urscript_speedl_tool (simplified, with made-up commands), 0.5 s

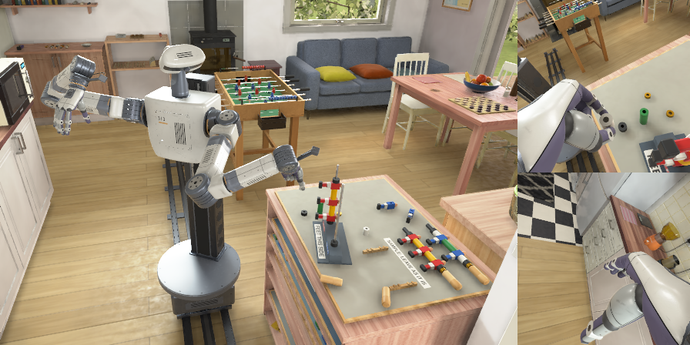R -674 576 1351, 0 100 0, -33 0 -94, 96, tips 15 -12 123, 21 106 124, 4 106 125, -13 107 122, -28 104 102. L 175 752 1240, 38 92 6, 11 3 -99, 7, tips 15 -31 124, 15 -62 125, 7 -45 64, -10 -42 58, -22 -41 52. Base. Camera 932, 1 49 87, 100 -2 0

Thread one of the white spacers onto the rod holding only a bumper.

right: speedl(in_tool([0.000, 0.000, 0.000, 0.00, 0.00, 0.00]), a=5)
right: rq_move(0)
right: set_thumb([0.000, 0.000, 0.000])
right: set_index([0.000, 0.000, 0.000])
right: set_middle([0.000, 0.000, 0.000])
right: set_ring([0.000, 0.000, 0.000])
right: set_little([0.000, 0.000, 0.000])
left: speedl(in_tool([0.081, 0.161, -0.135, -0.16, 0.02, 0.36]), a=5)
left: rq_move(255)
left: set_thumb([0.000, 0.000, 0.000])
left: set_index([0.000, 0.000, 0.000])
left: set_middle([0.000, 0.000, 0.000])
left: set_ring([0.000, 0.000, 0.000])
left: set_little([0.000, 0.000, 0.000])
set_base([0.000, 0.000, 0.000])
